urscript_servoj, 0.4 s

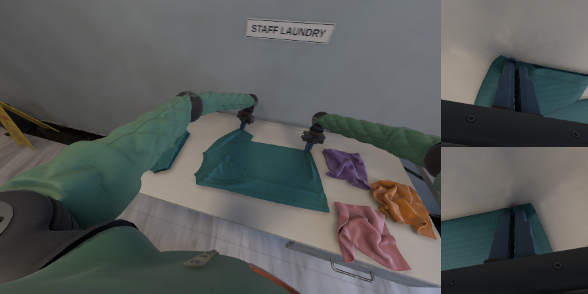R joints 75 33 -106 61 97 -77 25, 889 -318 816, -26 -1 -97, 5 -100 0, 4. L joints 74 9 -105 38 94 -80 2, 969 107 817, -21 12 -97, -48 -88 -1, 4. Torso joints 831. Base. Head 16 49. Camera 142 19 1586, 62 18 -76, 28 -96 0
servoj([1.3131, 0.5714, -1.8414, 1.0648, 1.6874, -1.3356, 0.4356]) # right
rq_move(246) # right
servoj([1.2929, 0.1497, -1.8351, 0.6654, 1.6357, -1.3996, 0.0368]) # left
rq_move(247) # left
set_torso([0.831])
set_base([0.000, 0.000, 0.0000])
set_head([0.2846, 0.8580])

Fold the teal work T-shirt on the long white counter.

servoj([1.3398, 0.6459, -1.8470, 1.2182, 1.6136, -1.2565, 0.5282]) # right
rq_move(253) # right
servoj([1.3602, 0.2900, -1.8494, 0.9887, 1.5666, -1.3402, 0.2315]) # left
rq_move(251) # left
set_base([0.000, 0.000, -0.0003])
